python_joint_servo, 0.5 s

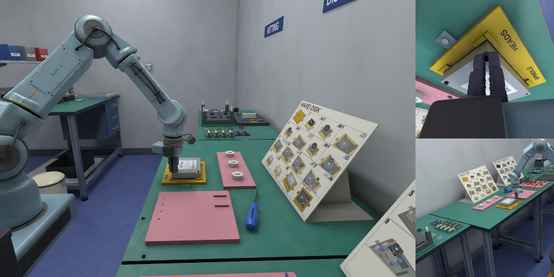R joints 33 42 -37 113 29 45 99, 291 -404 871, 0 1 -100, 46 89 1, 5. Torso joints 505. Base. Camera -508 -496 1219, 96 -3 -29, -3 -100 0
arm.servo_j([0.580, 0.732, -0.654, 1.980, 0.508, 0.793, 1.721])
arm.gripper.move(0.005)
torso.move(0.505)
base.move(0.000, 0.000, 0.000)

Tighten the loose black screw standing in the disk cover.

arm.servo_j([0.421, 0.843, -0.906, 1.987, 0.687, 0.957, 2.350])
arm.gripper.move(0.000)
